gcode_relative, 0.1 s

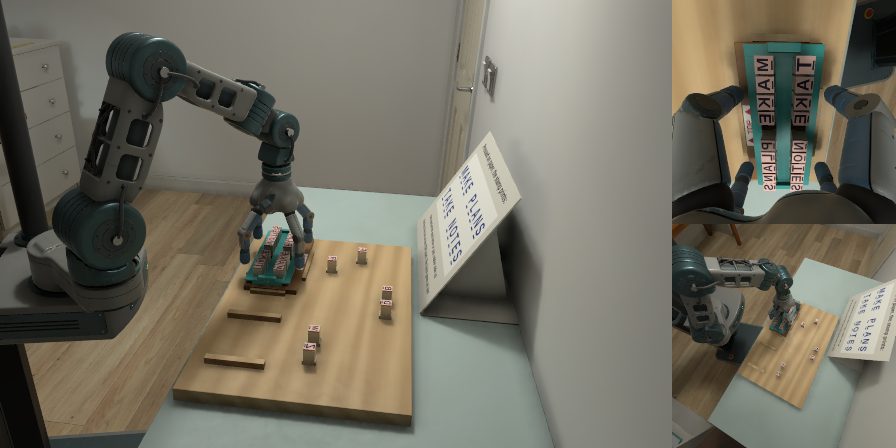R 453 87 69, 0 -1 -100, -53 85 -1, 140, tips 0 -79 157, 80 0 157, 0 80 157, -79 0 157. Base. Camera 427 -978 635, 13 89 -43, 99 -12 3

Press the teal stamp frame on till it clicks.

G91 G1 X0.0 Y0.0 Z0.0 A0.0 B0.0 C0.0 S116.1
M100 (thumb) 0.0 1.6 0.0
M100 (index) -1.0 0.0 0.0
M100 (middle) 0.0 -0.9 0.0
M100 (ring) 1.1 0.0 0.0
